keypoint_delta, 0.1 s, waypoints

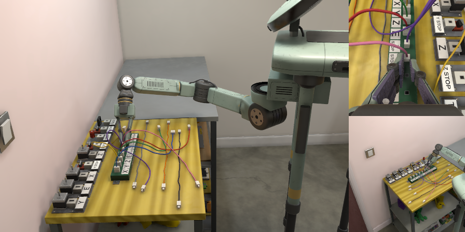R -244 699 1313, -3 78 -63, -100 -2 2, 12. Base. Camera 754, -2 42 91, 100 5 0

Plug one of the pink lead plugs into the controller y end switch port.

R498507491491512516515512515 B501499501
